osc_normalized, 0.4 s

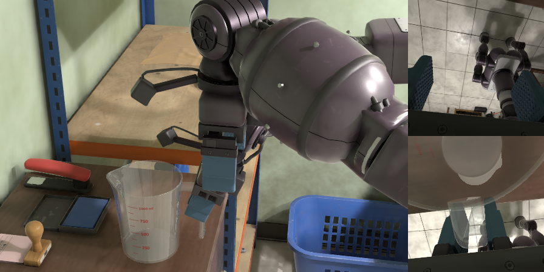R 661 143 1065, 37 2 -93, 3 -100 -1, 22. L 591 351 1288, 0 0 -100, 0 -100 0, 94. Camera 504 1034 1691, 14 -87 -47, -99 -17 0

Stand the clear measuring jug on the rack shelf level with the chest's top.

[0.000, 0.001, 0.066, 0.000, 0.000, 0.000, 1.00, 0.000, 0.000, 0.000, 0.000, 0.000, 0.000, -1.00]
